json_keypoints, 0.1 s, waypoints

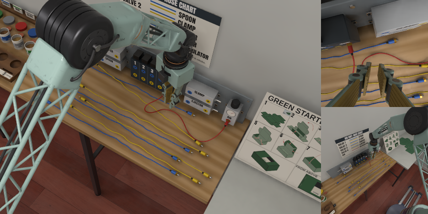R 830 -226 961, 1 0 -100, -45 -89 -1, 19. Base. Camera 33 -484 2098, 54 20 -82, 42 -91 5
{"arm": {"points": [828.3, -226.5, 1081.4, 838.9, -208.9, 961.5, 821.1, -243.9, 961.2]}, "base": [0.0, 0.0, 0.000]}

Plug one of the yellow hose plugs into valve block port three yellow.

{"arm": {"points": [787.4, -301.4, 1061.4, 803.5, -289.7, 941.4, 771.7, -312.8, 941.3]}, "base": [0.1, -0.4, 0.000]}
